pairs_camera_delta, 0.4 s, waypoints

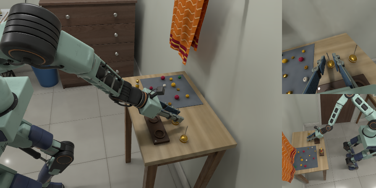R 148 87 841, 78 35 52, 21 63 -75, 30. Base. Camera 653, 5 -76 -65

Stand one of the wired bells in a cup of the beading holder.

position x=+0 y=+0 z=+0 grip=-29 | base forward=+1 left=+0 turn_left=+0.0
